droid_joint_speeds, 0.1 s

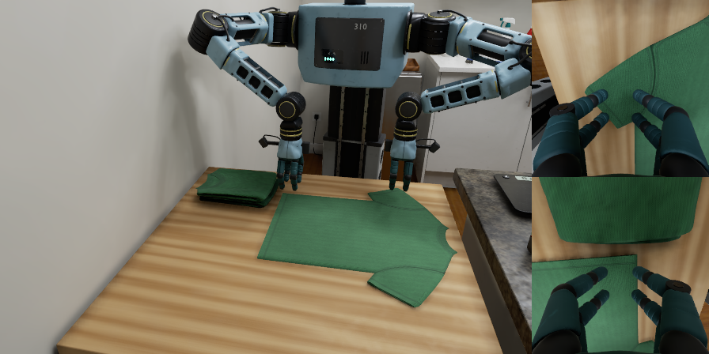R joints 97 26 -129 117 -101 55 86, 348 -88 909, 0 0 -100, -99 -11 0, 32, tips 19 -24 131, 19 24 131, -19 24 131, -19 -24 131. L joints 79 65 -125 144 -131 70 94, 236 200 906, 0 0 -100, 99 11 0, 32, tips 19 24 131, 19 -24 131, -19 -24 131, -19 24 131. Torso joints 804. Base. Camera 1353 268 1425, -83 -36 -43, -39 92 -2

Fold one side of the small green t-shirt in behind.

[-0.16, 0.07, 0.08, -0.01, -0.15, 0.07, -0.12, 0.71, 0.000, 0.000, 0.000, 0.000, 0.000, 0.000, 0.000, 0.000, 0.000, 0.000, 0.000, 0.000, -0.11, -0.05, -0.02, 0.00, -0.13, 0.00, 0.22, 0.72, 0.000, 0.000, 0.000, 0.000, 0.000, 0.000, 0.000, 0.000, 0.000, 0.000, 0.000, 0.000, 0.001, 0.000, 0.000, 0.00]
